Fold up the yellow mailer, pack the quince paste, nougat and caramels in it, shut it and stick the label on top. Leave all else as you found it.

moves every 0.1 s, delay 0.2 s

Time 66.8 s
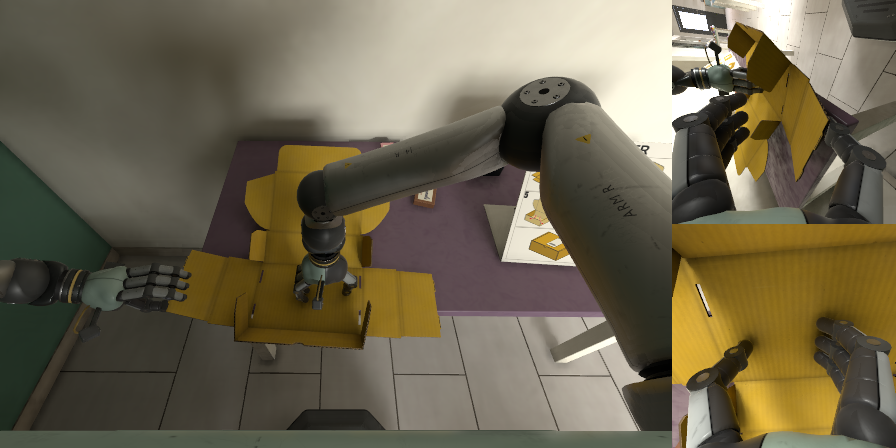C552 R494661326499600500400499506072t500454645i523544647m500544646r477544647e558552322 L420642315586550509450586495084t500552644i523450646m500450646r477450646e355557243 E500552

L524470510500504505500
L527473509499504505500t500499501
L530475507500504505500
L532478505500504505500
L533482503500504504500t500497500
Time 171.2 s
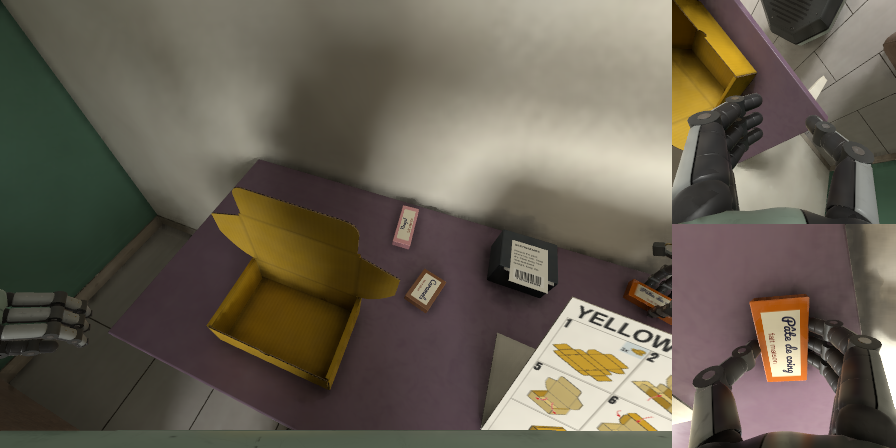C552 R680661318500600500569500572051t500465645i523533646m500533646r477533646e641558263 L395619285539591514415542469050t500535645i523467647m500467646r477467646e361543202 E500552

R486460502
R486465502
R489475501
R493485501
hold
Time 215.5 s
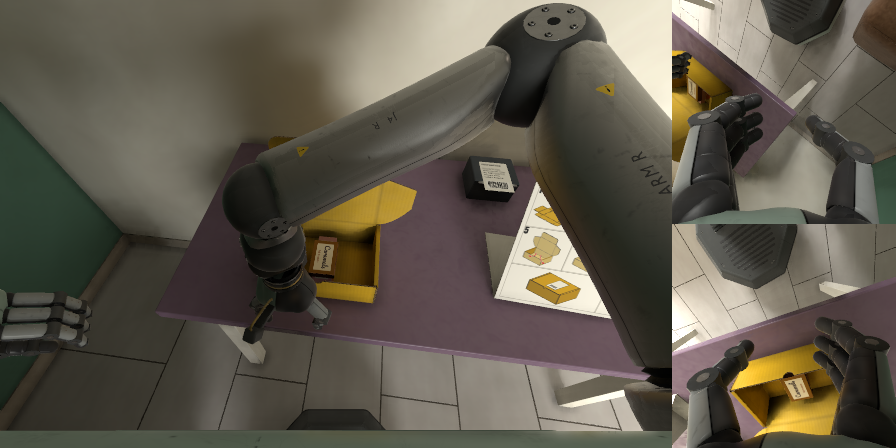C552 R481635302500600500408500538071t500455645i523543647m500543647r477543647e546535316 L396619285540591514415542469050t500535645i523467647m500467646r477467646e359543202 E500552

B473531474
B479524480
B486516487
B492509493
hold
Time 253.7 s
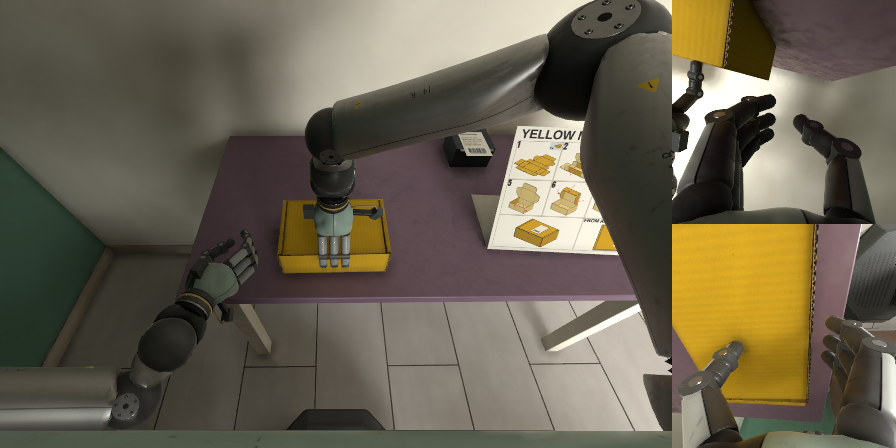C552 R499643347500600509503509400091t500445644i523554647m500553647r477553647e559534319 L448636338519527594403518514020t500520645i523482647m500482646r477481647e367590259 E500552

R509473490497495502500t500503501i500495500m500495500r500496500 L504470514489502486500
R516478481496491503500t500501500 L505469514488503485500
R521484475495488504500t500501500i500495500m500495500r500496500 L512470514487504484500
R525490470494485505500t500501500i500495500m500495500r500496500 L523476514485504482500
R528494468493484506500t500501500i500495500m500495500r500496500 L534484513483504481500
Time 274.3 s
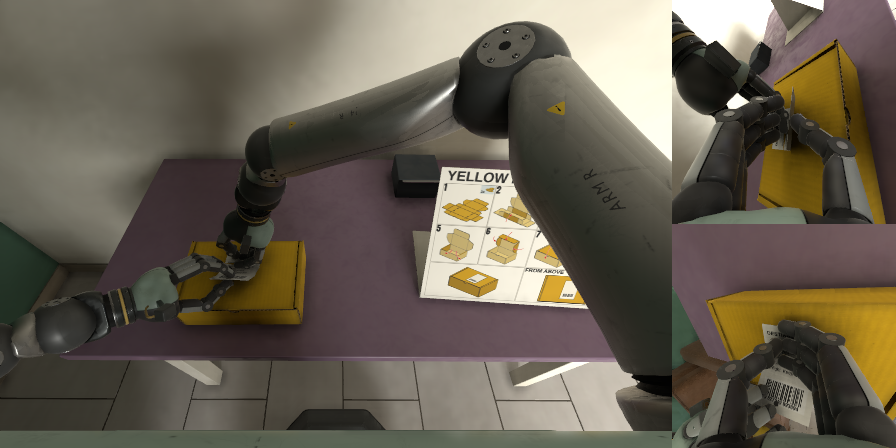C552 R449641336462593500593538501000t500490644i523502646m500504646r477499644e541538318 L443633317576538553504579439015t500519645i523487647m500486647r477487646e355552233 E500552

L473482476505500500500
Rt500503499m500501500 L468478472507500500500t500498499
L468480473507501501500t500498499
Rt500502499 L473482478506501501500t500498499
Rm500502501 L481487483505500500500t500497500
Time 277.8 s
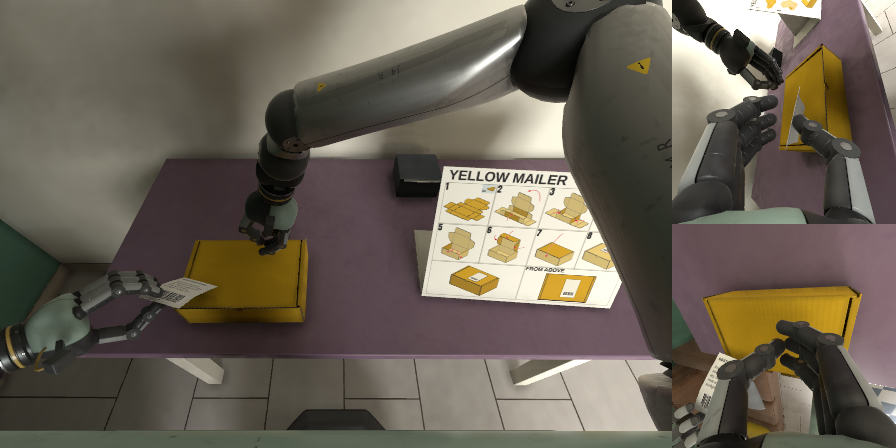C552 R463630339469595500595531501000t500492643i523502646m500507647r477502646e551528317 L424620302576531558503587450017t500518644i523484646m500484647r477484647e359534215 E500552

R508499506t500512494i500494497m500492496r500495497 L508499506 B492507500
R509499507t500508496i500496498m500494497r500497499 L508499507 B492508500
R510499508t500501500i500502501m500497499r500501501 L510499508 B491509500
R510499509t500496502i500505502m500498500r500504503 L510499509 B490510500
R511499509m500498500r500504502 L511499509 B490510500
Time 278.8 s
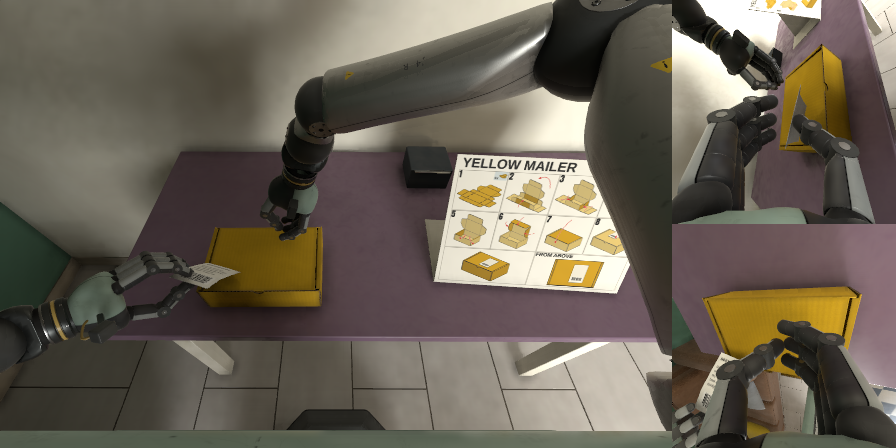C552 R473630349469595500595531501000t500492643i523502646m500507647r477501645e557528317 L434620312576531558503587450017t500519645i523484646m500484647r477484647e355542221 E500552

R513500511t500500501i500502501m500497499r500501501 L512498510 B488512500
R512499511t500496502i500505502m500498499r500505502 L513498511 B488512500
R511499510r500504502 L512499511 B489512500
R512499510m500498499 L512500510 B489511500
R513499511t500501499i500500501m500497499r500500501 L512499510 B489511500
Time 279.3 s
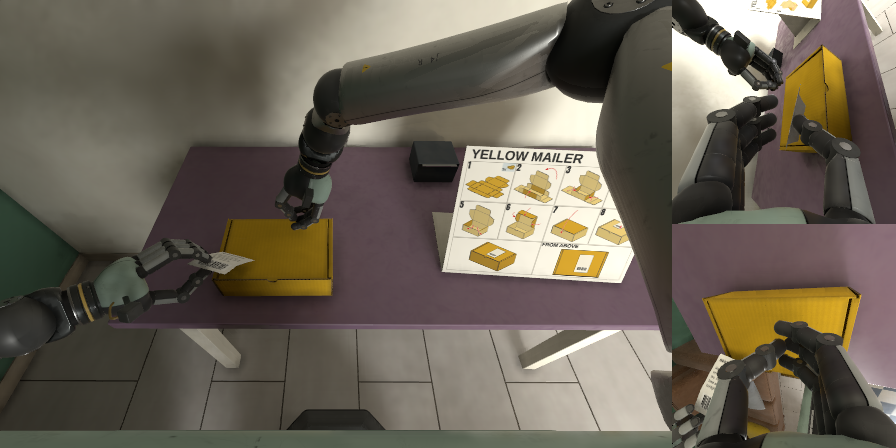C552 R479630356469595500595531501000t500492643i523501645m500507647r477501645e560528317 L440620318576531558503587450017t500518644i523484646m500484647r477484647e354547227 E500552

R512499510t500507497i500496499m500494498r500497499 L512499510t500500501 B489511500
R511499509t500512495i500494498m500492497r500494498 L511499509 B489511499
R510499509t500508496i500496498m500494497r500496498 L510499508 B490510500
R511499508t500501500i500501500m500497499r500501500 L510498508 B490509500
R510499508t500496502i500505502m500498500r500504502 L510499508 B491509500
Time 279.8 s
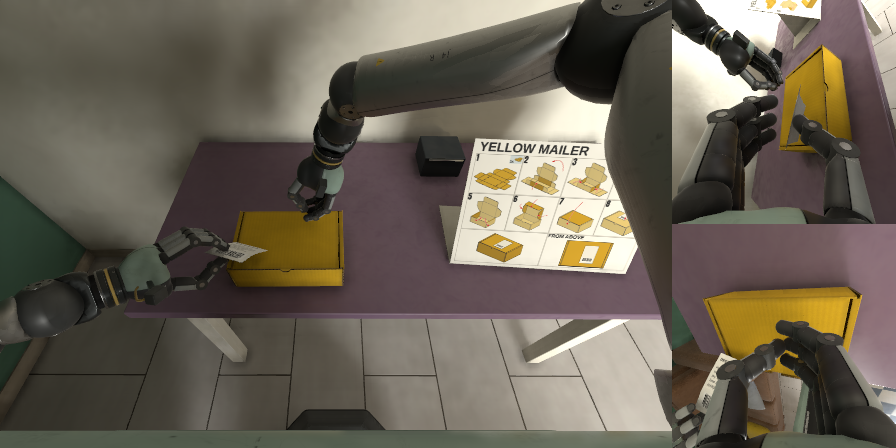C552 R485630362469595500595531501000t500495642i523498644m500507647r477499645e562529317 L446620324576531558503587450017t500519645i523484646m500484647r477484647e354552233 E500552

R509499507 L509499507 B492508500
R508499507m500498499r500503501 L508499507 B492507500
R508500506t500501499i500499500m500497498r500500499 L508499506 B493507500
R507499504500500500500t500507496i500496498m500494497r500497498 L507499504 B494506500
R506499504t500512494i500494497m500492496r500495497 L506499504 B495505500
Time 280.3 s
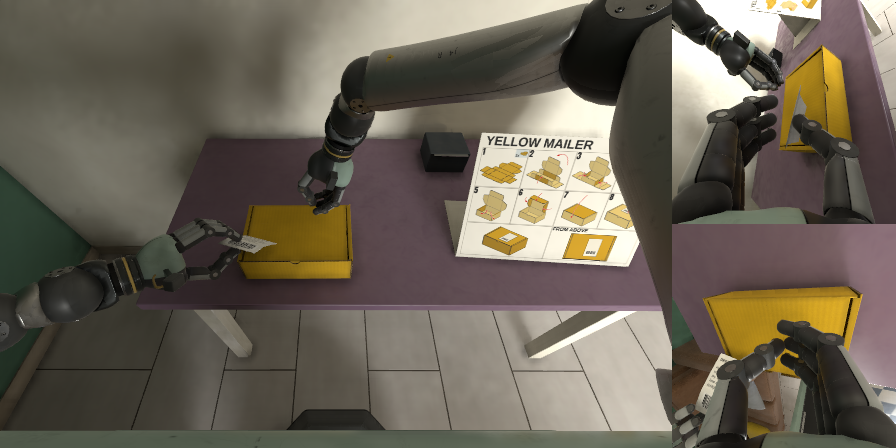C552 R490630366469595500595531501000t500492643i523502646m500507647r477502646e564529317 L450620329576531558503587450017t500519645i523484646m500484647r477484647e354556238 E500552

R505499504t500508496i500497498m500493497r500497498 L505499504 B495504500
R505499503t500501500i500502501m500497499r500502501 L504499502t500499499 B496504500
Rt500496502i500505503m500498500r500504503 L503499501
R502499500i500504502 B499502500
Rm500498499r500502501 L502499500
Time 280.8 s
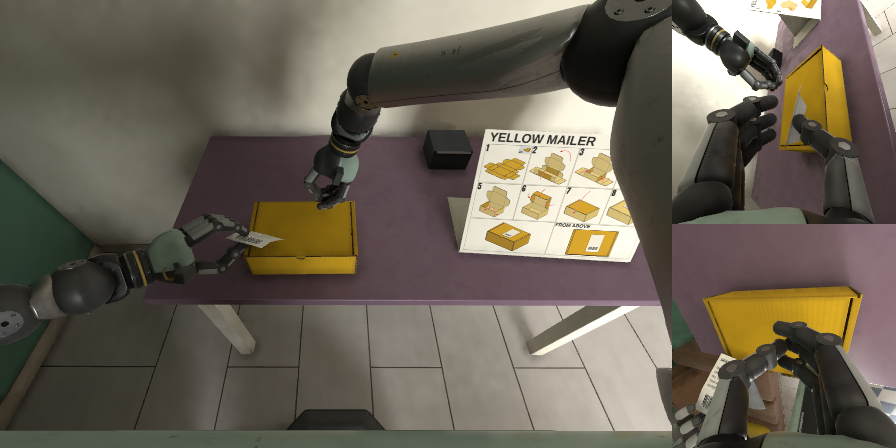C552 R492630369469595500595531501000t500494642i523499644m500508647r477499644e564529318 L453620331576531558503587450017t500518645i523484646m500484647r477484647e355558240 E500552

Rt500501499i500500499m500497498r500500499
Rt500507496i500497498m500494497r500497498 Lt500501500
Rt500512494i500495497m500492496r500495497 L501499499
Rt500508497i500497499m500494498r500497499
Rt500501500i500501501m500497499r500501501
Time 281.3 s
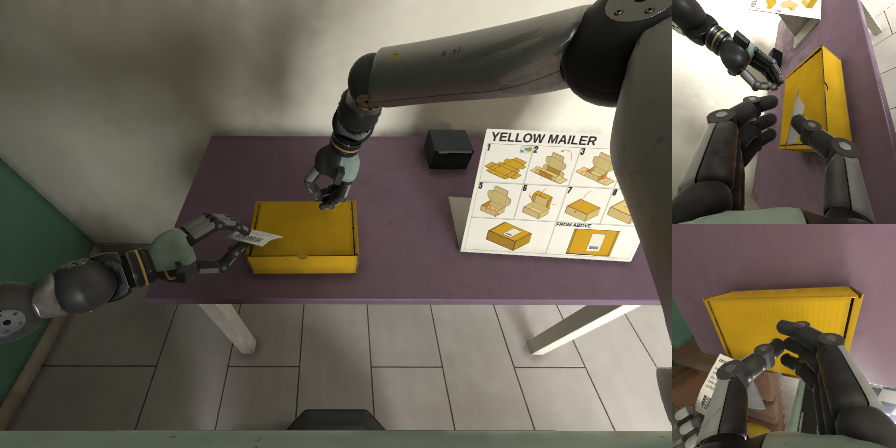C552 R492630369469595500595531501000t500493642i523500645m500507647r477500645e564529318 L453620332576531558503587450016t500518644i523484646m500484647r477484647e355558240 E500552

Rt500496502i500504503m500498500r500504503 Lt500500501
Ri500504502m500498499r500504502
hold
Rt500501499i500500499m500497498r500500499
Rt500507496i500497498m500494497r500497498
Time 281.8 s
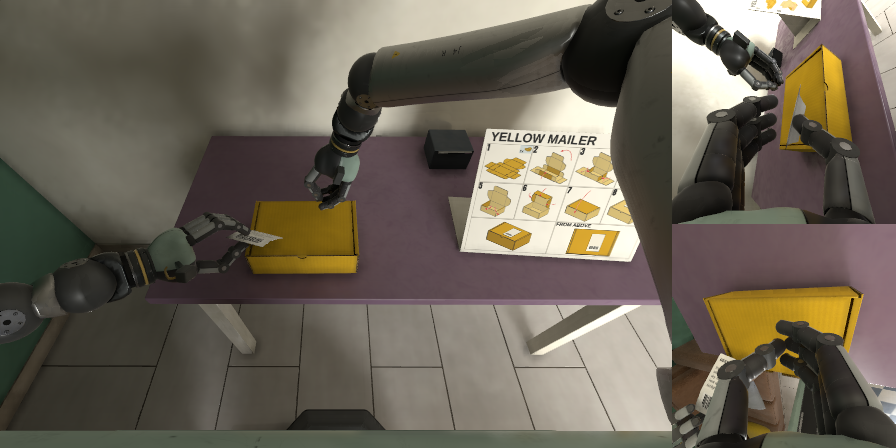C552 R492630369469595500595531501000t500492643i523501646m500508647r477501646e564529318 L453620332576531558503587450017t500519645i523484646m500484647r477484647e355558240 E500552

Rt500511494i500494497m500492496r500494497 L502499500
Rt500508497i500496499m500493498r500497499 L508499505500498500500
Rt500500501i500501501m500497499r500501501 L514500510500495500500
Rt500496502i500505502m500498500r500505502 L521501516500493500500t500500499
Rr500504502 L526501519500492500500
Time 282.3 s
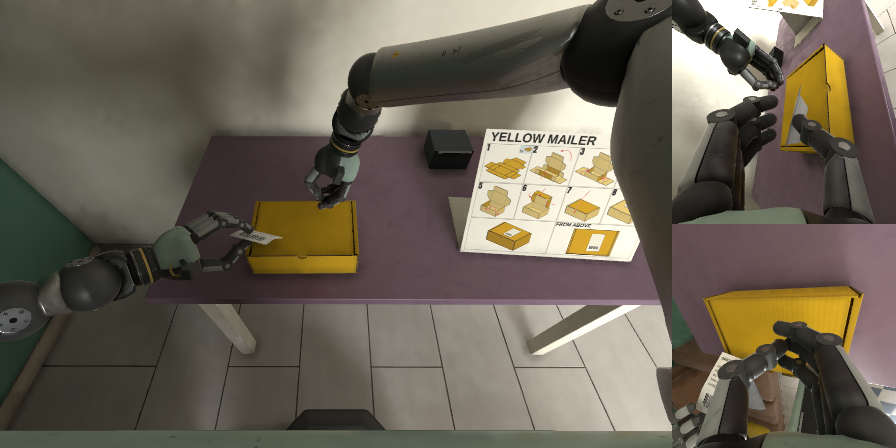C552 R492630369469595500595531501000t500495642i523498644m500508647r477498644e564529318 L455620334574531560504587450017t500518645i523484646m500484647r477484647e355559242 E500552

L527501521500491500500
Rt500501499i500500501m500497499r500499500 L527501521500491500500
Rt500507496i500496498m500494497r500497498 L527501520500491501500
Rt500512494i500494497m500492496r500494497 L527501520500491501500
Rt500508496i500496498m500493497r500497498 L523504518500492500500
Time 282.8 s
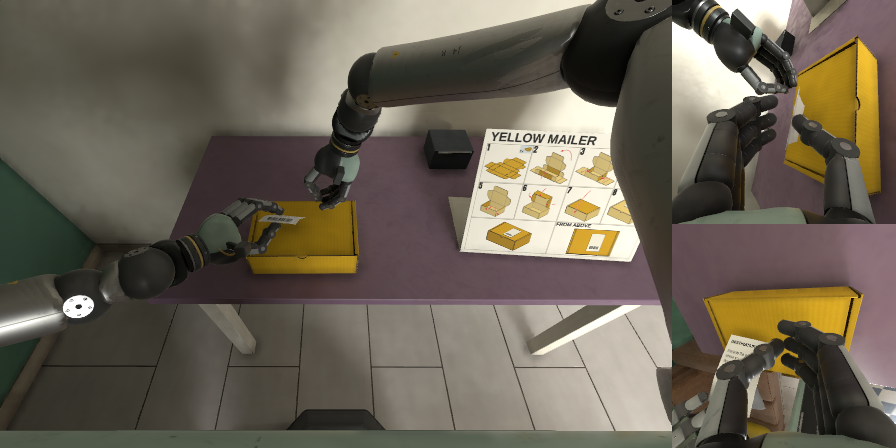C553 R492630369469595500595531501000t500492642i523502646m500507647r477501645e564529318 L469622346563531571512587451017t500518645i523484646m500484647r477484647e361575259 E500552

Rt500501500i500502501m500497499r500502501 L517508513499494500500
Rt500496502i500505503m500498500r500505503 L510512506498497500500
Ri500504502r500504502 L504515500497499500500t500501501
Rm500498499 L500515495497500500500e502501503
Rt500501500i500499500m500497499r500500499 L501514493496500500500
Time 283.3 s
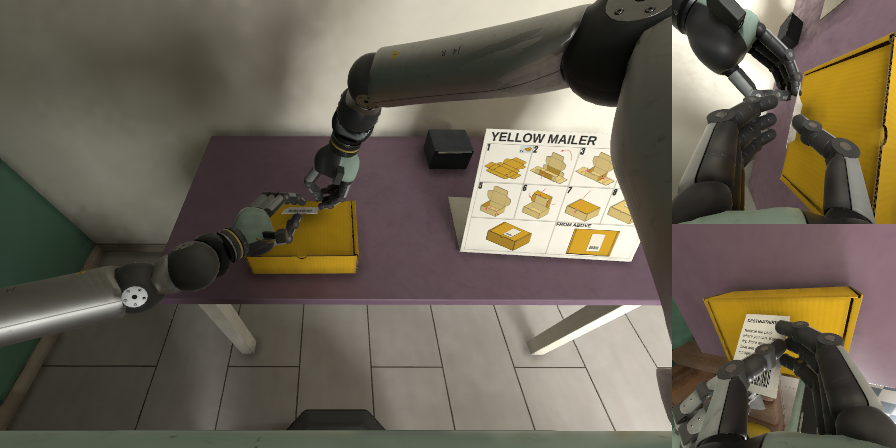C553 R492630369469595500595531501000t500492643i523501646m500507648r477501646e564529317 L477627352557533576517585450017t500518645i523484646m500484647r477484647e367584268 E500552

Rt500507496i500497498m500494497r500497498 L501512494496500500500
Rt500512494i500494497m500492496r500495497 L501512494495500500500
Rt500508496i500497498m500493497r500497499 L501511494495500500500t500499500
Rt500501500i500502501m500497499r500501501 L501509494496500501500
Rt500496501i500505502m500498499r500504502 L501506496
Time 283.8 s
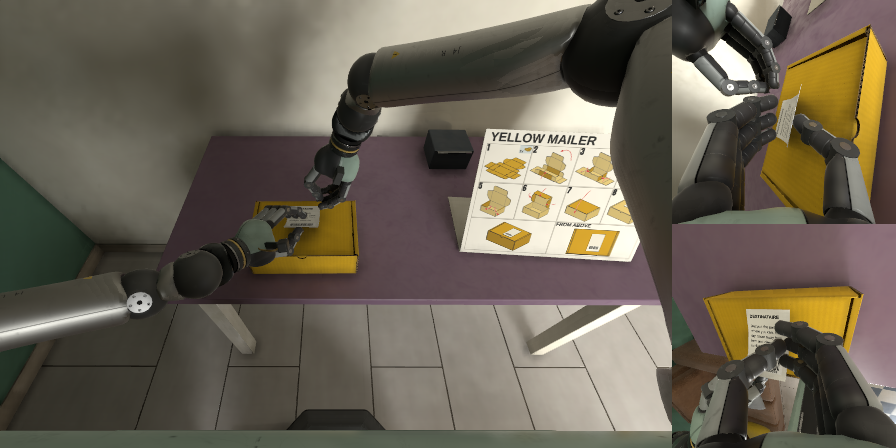C553 R492630369469595500595531501000t500495641i523498644m500507647r477498643e564529317 L477635350557539573517581443018t500519645i523484646m500484647r477484647e368585268 E500552

Rt500496501m500498499r500504502 L501501498499500500500
Rt500498501 Lt500499499
Ri500501501
Rt500505498i500498499m500496498r500498499
Rt500510495i500495498m500493497r500495498
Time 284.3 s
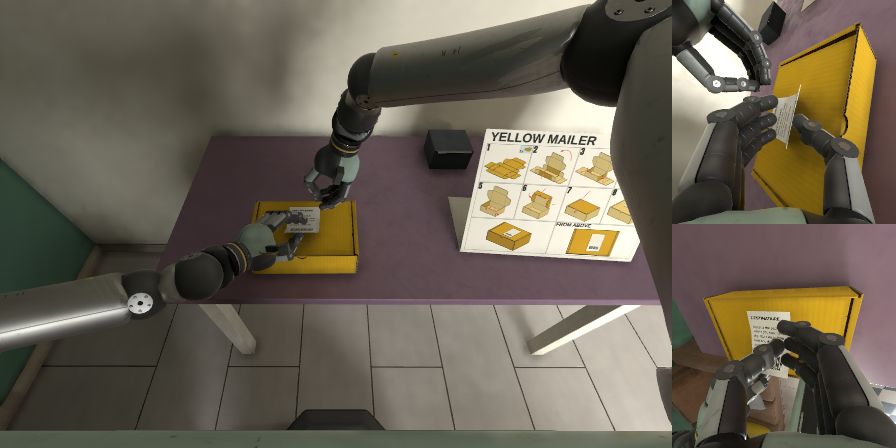C553 R492630369469595500595531501000t500491643i523502646m500507647r477502646e564529317 L477637349557541572517579441017t500518645i523484646m500484647r477484647e368585268 E500552

Rt500511494i500494497m500492496r500494497
R500500499t500504499i500499500m500495499r500499500
R493503498500500498500t500497502i500504502m500498500r500504502
R484508496500500496500
R476513495500499494500
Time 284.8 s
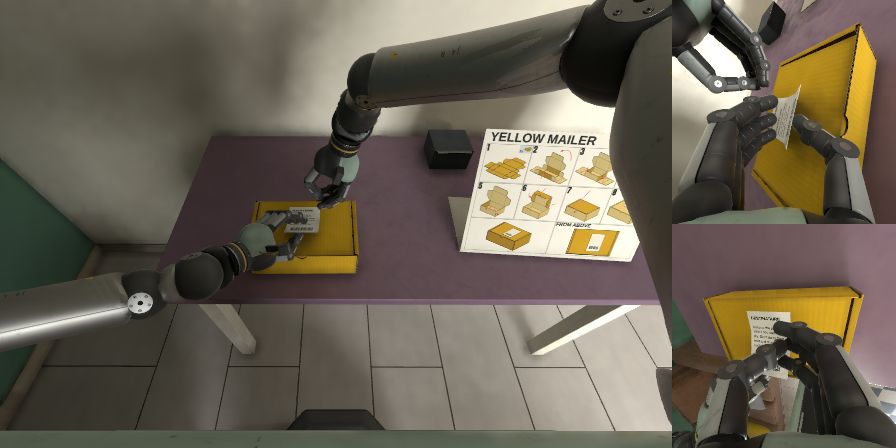C553 R491631369470595500595530501000t500494642i523499644m500508648r477499645e562530318 L477637349556541572517579441016t500518644i523484646m500484647r477484647e367585268 E500552

R472515495500499494500 Lt500501500
R479515496501500495500t500504498i500498499m500495498r500498499
R488515498t500510495i500495498m500492497r500495498 Lt500501501
R496512499t500511494i500494497m500492496r500494497
R500509499500500500500t500504498i500498499m500495497r500499499
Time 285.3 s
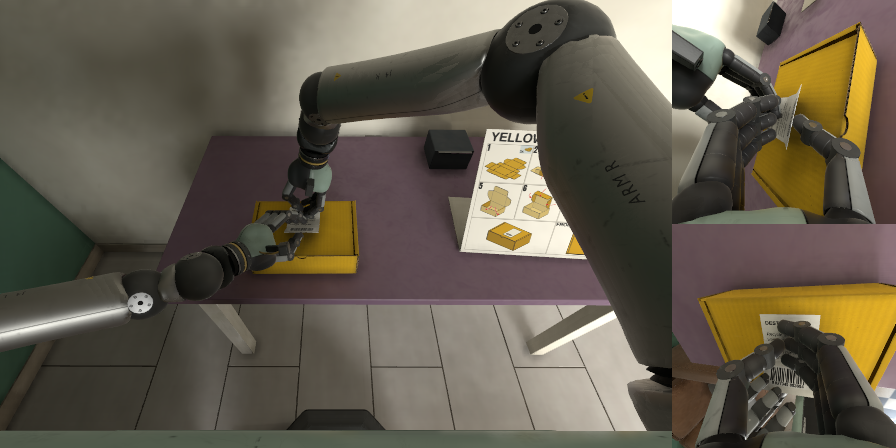C553 R480638367479598500598521502000t500493643i523502645m500507647r477501646e547534318 L477637349557541572517579441017t500519645i523484646m500484647r477484647e368585268 E500552

R500507498t500497501i500504501m500498499r500504501 Lt500499500
R500509498i500505502m500499500r500505502
Rt500497501i500504502
R500507498
Rr500505503
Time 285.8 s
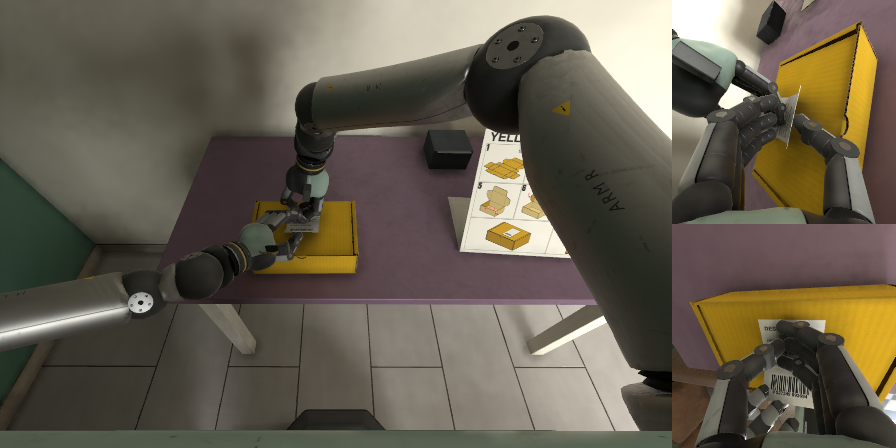C552 R479641368479598500598521501000t500492642i523502645m500506646r477497643e544537319 L477637349556541572517579441018t500519646i523484646m500484647r477484647e368585269 E500552

Rm500501501 Lt500498499
hold
hold
hold
hold
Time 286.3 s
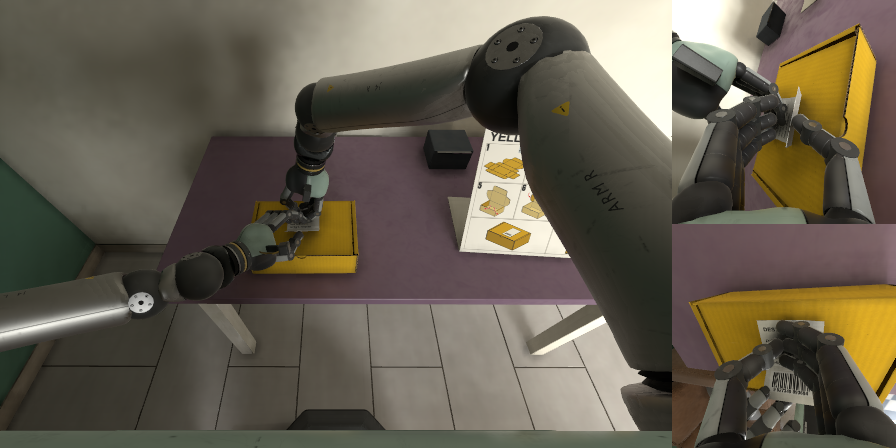C552 R479642368479598500598521501000t500491643i523501645m500505645r477500645e544537319 L477637349557541572517579441017t500518645i523484646m500484647r477484647e368585269 E500552

L500500498
L501501495
Rm500502502 L501501493
Rt500499500 L500501493
L500501492
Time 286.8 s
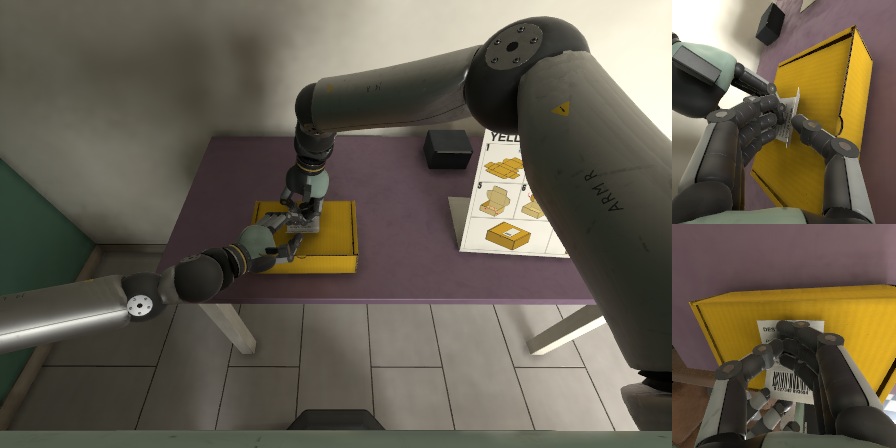C552 R479642368479598500598521501000t500491643i523501645m500505645r477500645e544537319 L477637348557541572517579441016t500518645i523484646m500484647r477484647e368585268 E500552

L500501491
L500500489
L499499488
Rt500501500 L499499487
Rm500502502 L499499488
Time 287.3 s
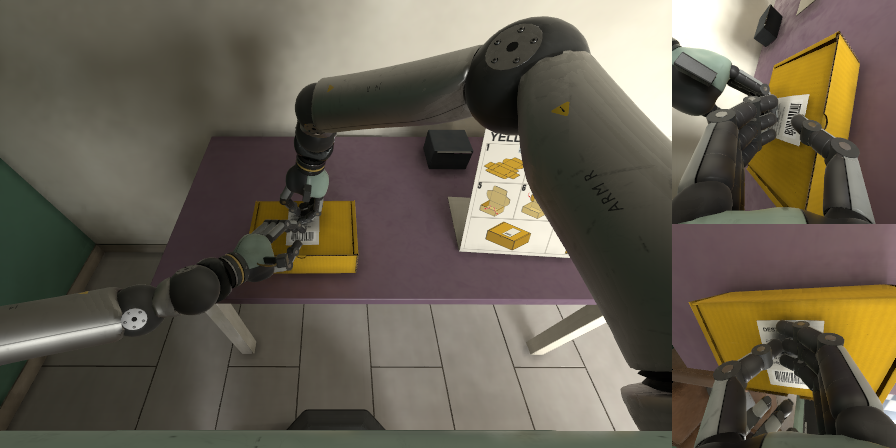C552 R479642368479598500598521501000t500489643i523501645m500505645r477500645e544538319 L476637342556541572517579441016t500518645i523484646m500484647r477484647e366585265 E500552

L500499493
hold
L501500499
hold
R500504498 L498499499
R500496498 L489496498
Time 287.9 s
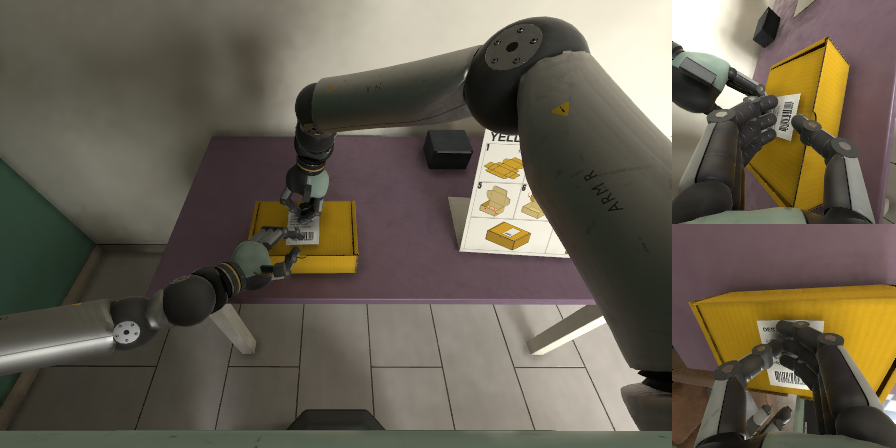C552 R479642368479598500598521501000t500490643i523501645m500505645r477500645e544538319 L476637339556541572517579441016t500518645i523484646m500484647r477484647e365585263 E500552

R500488498499503500500t500501500 L478493496
R500487500498518499500t500503499i500499500m500499500r500501500 L467490493500499500500
R502491501497534498500t500509497i500496499m500495498r500497499 L460488492500497500500
R502496502497542498500t500513494i500494497m500492496r500494497 L457489493501494500500
R502499503496544498500t500512495m500492497 L456490496501493500500
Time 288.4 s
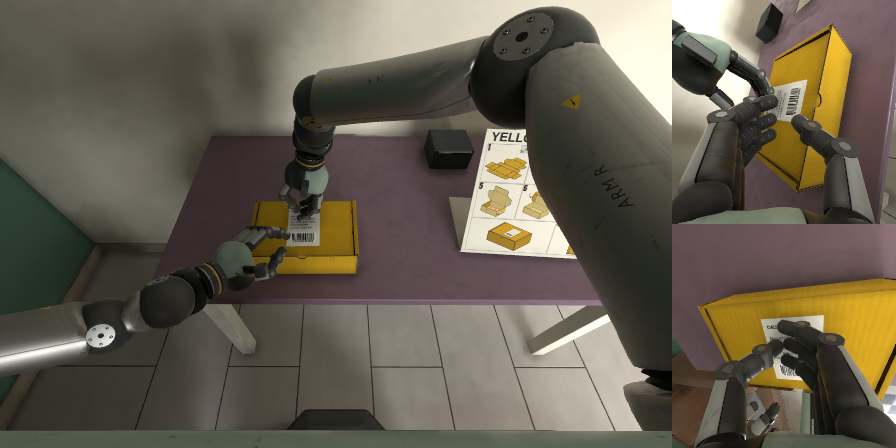C553 R479638368480598502596520482000t500491643i523502646m500506647r477502646e546536318 L464634336556541572518579441016t500518645i523484646m500484647r477484647e359573252 E500552

R502501504496546498500t500504499i500500499m500495499r500499500 L455491497500492500500
R502501504496546498500t500497501i500505502m500498499r500505502 L455491497500492500500
R502500504496546498500m500497499 L456491497500492500500
R501500503496544498500t500497501 L458491497500492500500
R501501502497536498500r500502501 L465493497500494500500
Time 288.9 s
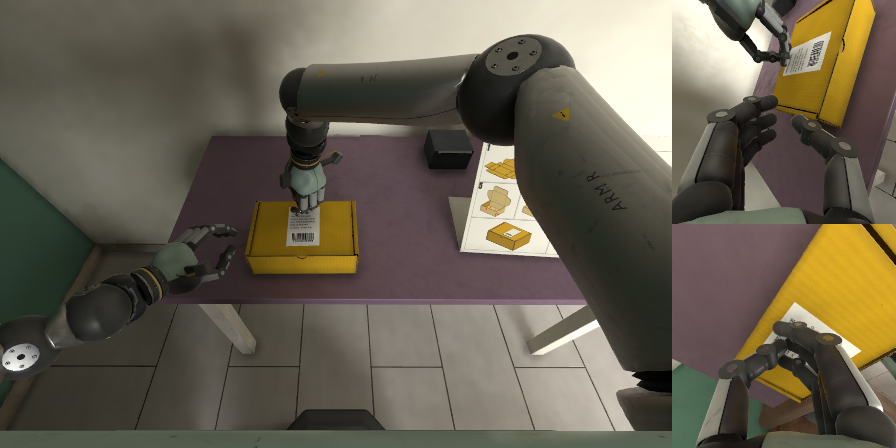C552 R480638370488599507549512414000t500493642i523500644m500507647r477499645e542543319 L439629335545541579526579445016t500518645i523484646m500484647r477484647e355557237 E500552

R501501502498527498500t500502499i500499500m500497499r500499500 L473494497500495500500
R502504500499515499500t500508497i500497499m500494498r500496499 L487496498
R502508499t500512494i500494497m500492496r500494497 L497499499
R502510499t500506498i500498499m500495498r500498499
R501509499t500498501i500503501m500498499r500503501
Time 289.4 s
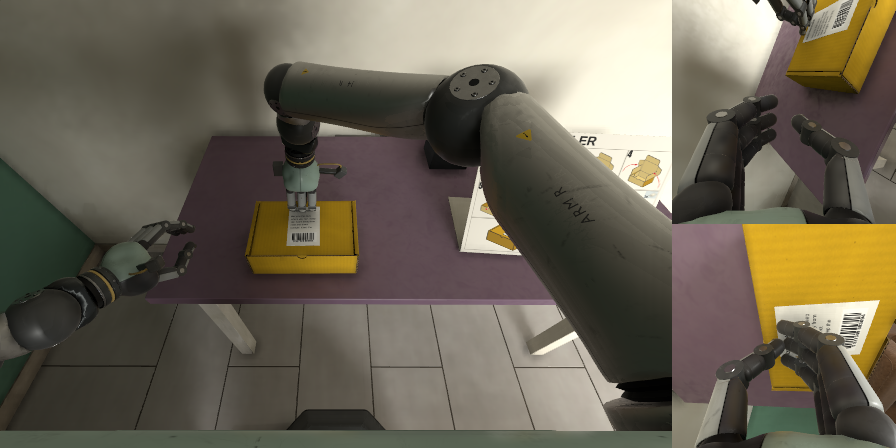C552 R481640372495600507501507400000t500493642i523500645m500507647r477500645e537548318 L424626334538541583531579447016t500518645i523484646m500484647r477484647e355549232 E500552

R501507499m500498500 L501499499
Rt500497501
Ri500502501m500499501
hold
hold
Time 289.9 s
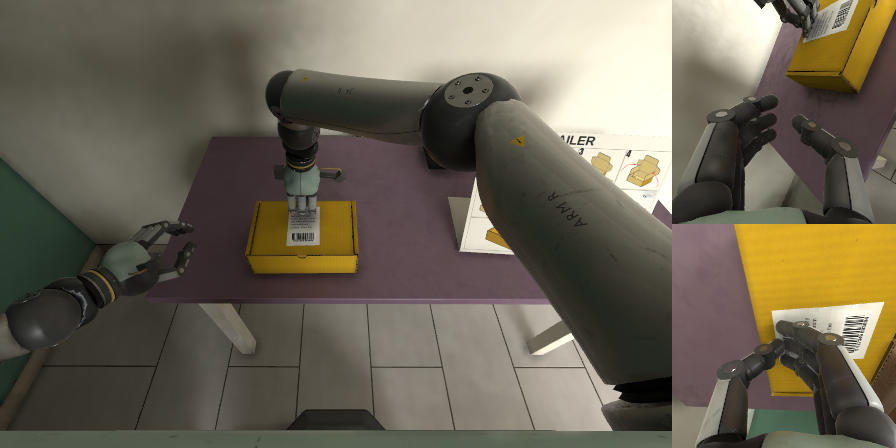C552 R480641373495600507501507400000t500492643i523501645m500506646r477501645e536549319 L424626334538541583531579447016t500518645i523484646m500484647r477484647e355549232 E500552

hold
hold
L500500501
hold
hold
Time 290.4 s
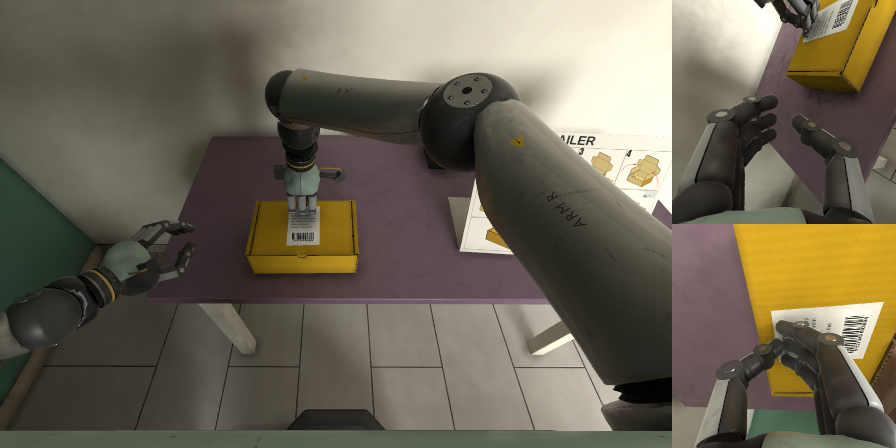C552 R480641373495600507501507400000t500491643i523500645m500506646r477502646e536549319 L424626334538541583531579447016t500518645i523484646m500484647r477484647e355549232 E500552

hold
R501498500
R501491498
R502489490501499498500
R504490480502500496500t500506497i500498499m500496498r500498499
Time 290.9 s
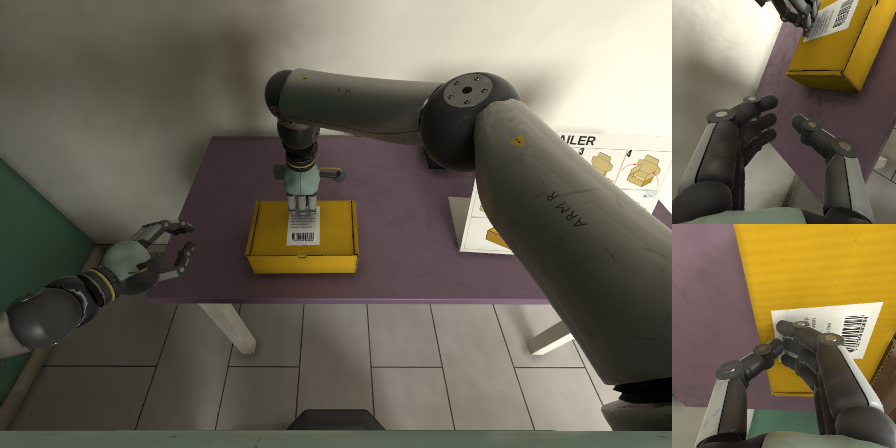C552 R481641372495600507501507400000t500491643i523502645m500507647r477502646e537548318 L424626334538541583531579447016t500518645i523484646m500484647r477484647e355549232 E500552

R503496476502500497500t500511495i500495498m500493497r500495498
R502501478t500512494i500494497m500492496
R502507487t500505498i500499500m500495498r500499500e501497500
R501510495t500497502i500504502m500498500r500504502
R501510499t500496502
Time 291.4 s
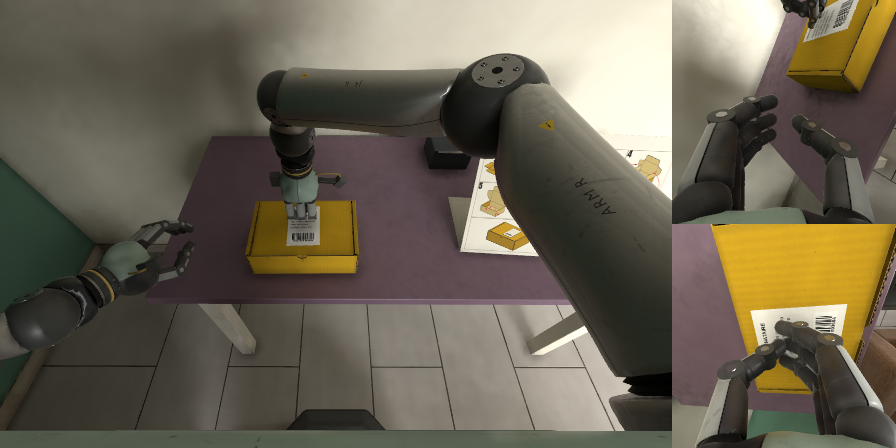C552 R481639363499600509501509400000t500495641i523498644m500507647r477498644e542544319 L424626334538541583531579447016t500518645i523484646m500484647r477484647e355549232 E500552

R501508499t500497501m500498499 L501499499
R501507499
hold
hold
R501504500
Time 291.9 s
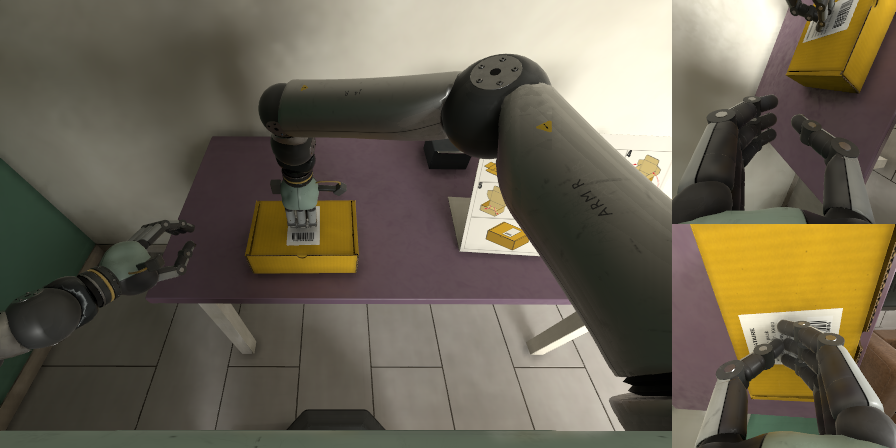C552 R481642363499600509501509400000t500491643i523502646m500506646r477502646e541545320 L424626335538541583531579447016t500518645i523484646m500484647r477484647e355549233 E500552

R501498500
R501491499
R502488490t500501500
R502489480t500506498i500498499m500495499r500498499
R502496477t500511495i500495497m500492497r500495497
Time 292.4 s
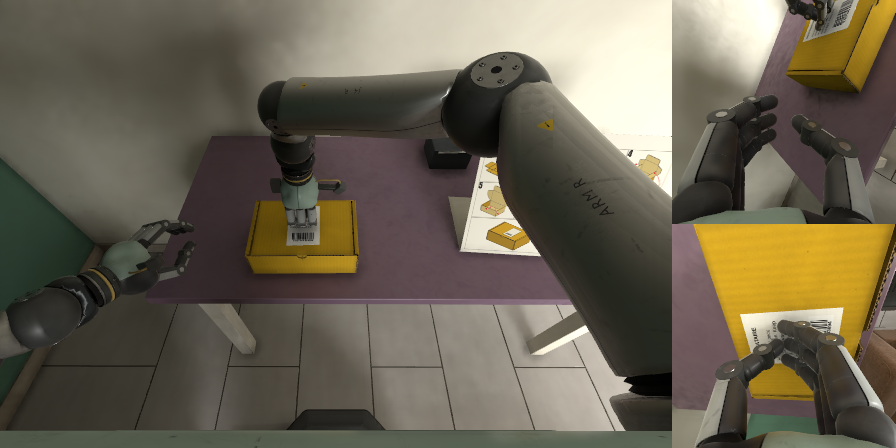C552 R481640362499600509501509400000t500491643i523502646m500507647r477502646e541544319 L424626334538541583531579447016t500518645i523484646m500484647r477484647e355549231 E500552

R501502478t500512494i500494497r500494497
R501507488t500505498i500499500m500495498r500499500
R501509496t500497501i500504502m500498499r500504502
R501510499
R501509499
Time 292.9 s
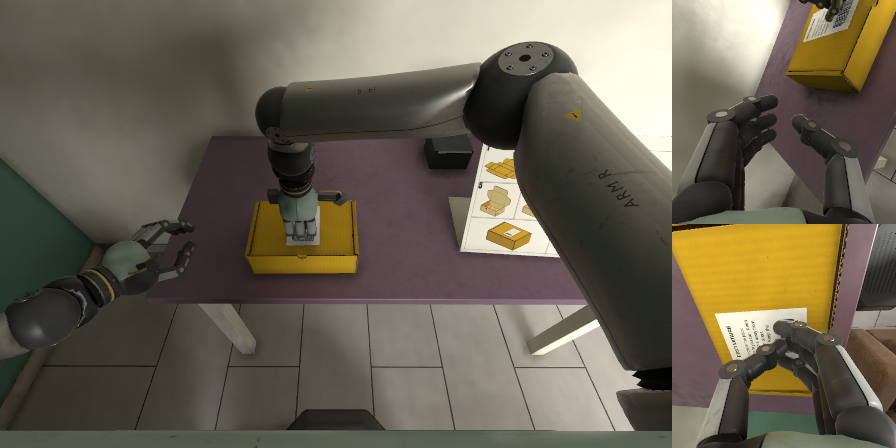C552 R481640353499600509501509400000t500495642i523498644m500507647r477498644e546544320 L424626334538541583531579447016t500518645i523484646m500484647r477484647e355549232 E500552

R501506499
hold
hold
Rm500500501
R501503500 Lt500502500i500498500m500498500r500497500
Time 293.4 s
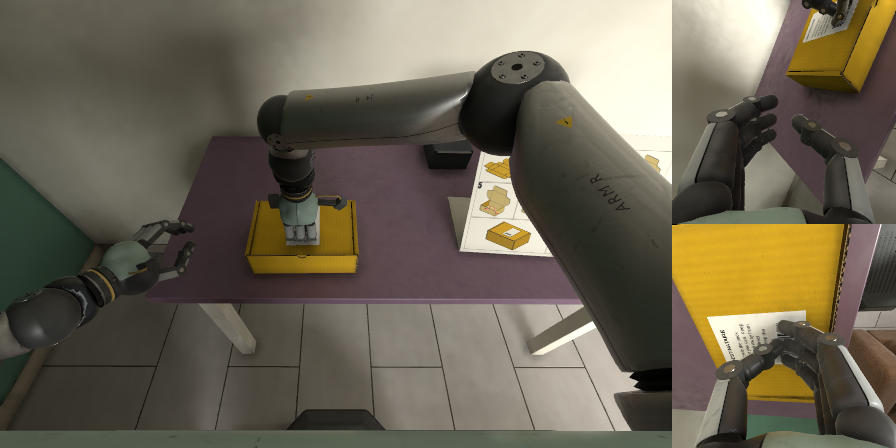C552 R481642353499600509501509400000t500491643i523502646m500506646r477502646e545545320 L424626335538541583531579447016t500518645i523484646m500484647r477484647e355549232 E500552

R502496500 L500498499t500506500i500494500m500495500r500494500
R503486499e501488499 L499497499t500509500i500491500m500491500r500491500
R508474495t500494501i500507501m500505501r500507501e506474497 L497497499t500511500i500489500m500489500r500489500e499500496
R516467490t500482502i500517501m500517501r500517501e515469497 L497496498t500510500i500490500m500490500r500490500
R529473481t500476502i500521501m500522500r500521501e531476498 L497495498m500493500
